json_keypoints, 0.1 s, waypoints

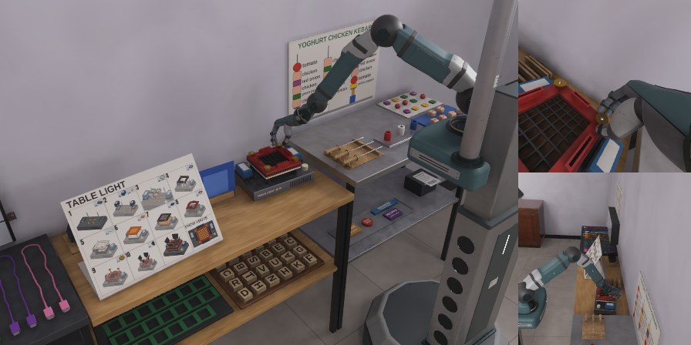R 614 349 120, -1 31 -95, 99 15 4, 19, tips 8 30 124, 24 64 126, 5 65 125. Base. Camera -704 1294 1033, 71 -46 -54, -56 -83 -3
{"arm": {"points": [614.6, 311.8, 233.8, 594.2, 345.9, 118.9, 633.1, 351.8, 120.4], "thumb": [8.0, 30.1, 123.7], "index": [23.5, 63.6, 125.6], "middle": [5.4, 65.2, 125.1]}, "base": [0.0, 0.0, 0.000]}

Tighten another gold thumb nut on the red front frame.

{"arm": {"points": [616.3, 312.1, 231.5, 588.6, 346.4, 116.8, 641.2, 353.6, 118.6], "thumb": [12.5, 22.1, 123.8], "index": [23.5, 70.1, 125.6], "middle": [6.0, 72.7, 125.1]}, "base": [-0.1, 0.0, 0.000]}
